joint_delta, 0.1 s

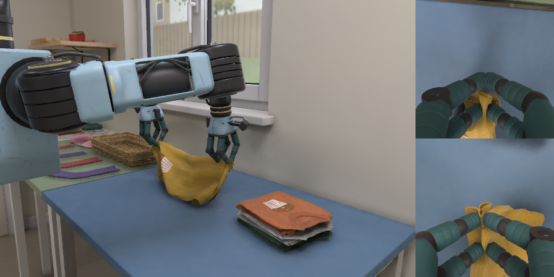R joints 100 25 -105 75 -84 77 44, 581 -119 131, 12 0 -99, -99 -8 -12, 0, tips 18 -10 128, 19 6 127, -19 8 128, -19 -8 129. L joints 98 41 -101 85 -88 80 43, 564 205 134, 12 0 -99, 99 -1 12, 0, tips 19 5 131, 19 -4 132, -19 -8 130, -19 9 130. Torso joints 640. Base. Camera -124 -758 392, 69 69 -21, 71 -70 1

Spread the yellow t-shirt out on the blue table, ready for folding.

R529513509519498516516500t500516492i500478487m500475485r500525485 L521501513495503513494500t500477486i500535475m500529481r500471481 B500500500
